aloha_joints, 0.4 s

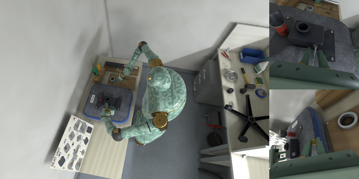R joints 68 71 -114 112 -19 -25 -25, 440 -298 110, 69 35 -64, -12 -81 -57, 17. L joints 80 18 -120 73 -40 34 -98, 456 -18 98, -10 -71 -70, -99 15 -1, 26. Torso joints 394. Base. Camera 263 524 1517, -3 -47 -88, -100 -2 4
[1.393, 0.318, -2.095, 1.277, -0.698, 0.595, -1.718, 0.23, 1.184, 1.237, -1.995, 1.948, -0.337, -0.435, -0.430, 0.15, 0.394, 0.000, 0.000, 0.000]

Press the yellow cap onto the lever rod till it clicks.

[1.395, 0.320, -2.097, 1.282, -0.698, 0.592, -1.715, 0.00, 1.148, 1.244, -1.906, 2.045, -0.144, -0.414, -0.206, 0.00, 0.393, 0.000, 0.000, 0.000]
